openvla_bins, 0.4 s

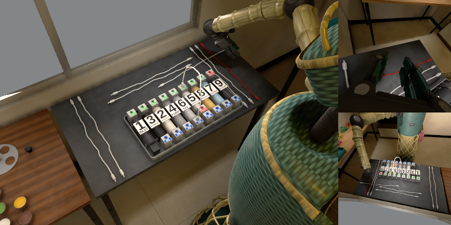R 385 -359 1655, 69 45 57, -5 81 -58, 39. Base. Camera 1295, 2 -58 -82

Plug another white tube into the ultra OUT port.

127 73 192 138 121 41 95 128 128 128
